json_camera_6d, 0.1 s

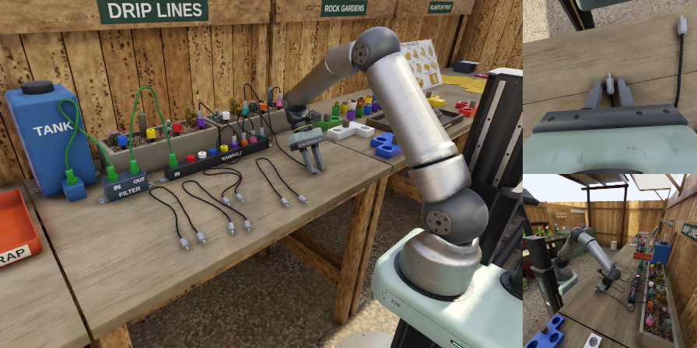R 174 -19 1040, 31 95 -3, -83 26 -50, 29. Camera 495, 2 -88 -48
{"arm": {"position": [0.174, -0.019, 1.040], "rotation": [0.468, -0.181, -0.865, -0.827, 0.257, -0.501], "gripper": 0.029}}

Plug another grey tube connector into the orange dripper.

{"arm": {"position": [0.174, -0.018, 1.041], "rotation": [0.469, -0.178, -0.865, -0.827, 0.257, -0.501], "gripper": 0.000}}
